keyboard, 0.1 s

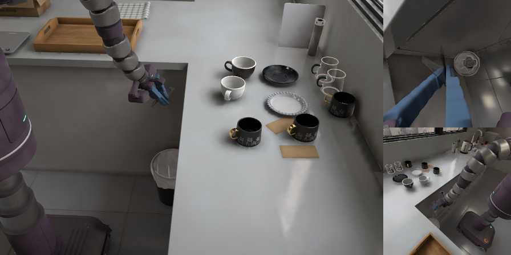R -111 892 1243, 43 84 32, -19 43 -88, 2. Camera 1578, 1 64 77, 100 -1 0

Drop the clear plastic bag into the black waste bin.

> f2 x2
